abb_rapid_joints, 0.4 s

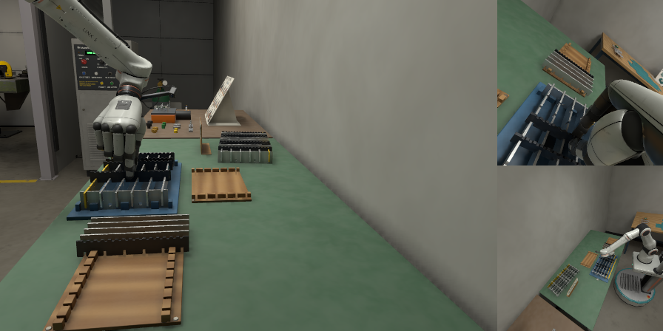R joints -27 27 102 -59 102 113, 508 96 73, -5 -7 -100, -29 -95 8, 0, tips 22 56 175, 24 76 178, 9 65 89, -14 61 79, -31 59 72. Torso joints 524. Base. Camera 482 -863 344, 33 91 -26, 94 -34 2
MoveAbsJ [-27.2,26.8,102.3,-59.1,101.6,113.4], vmax, fine, tool0;
g_MoveTo 0.0;
Set_thumb [21.8,56.3,175.4];
Set_index [24.0,75.7,178.3];
Set_middle [9.2,64.5,89.0];
Set_ring [-14.1,61.4,79.5];
Set_little [-31.1,59.3,72.2];
Set_torso [523.8];
Set_base [0.0,0.0,0.0];

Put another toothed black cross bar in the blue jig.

MoveAbsJ [-27.3,27.0,102.8,-59.0,100.2,115.0], vmax, fine, tool0;
Set_thumb [24.7,69.9,170.6];
Set_index [26.2,61.4,172.6];
Set_middle [9.2,64.5,88.9];
Set_ring [-14.5,61.1,79.5];
Set_little [-30.4,58.9,72.7];
Set_base [0.0,-0.1,0.0];
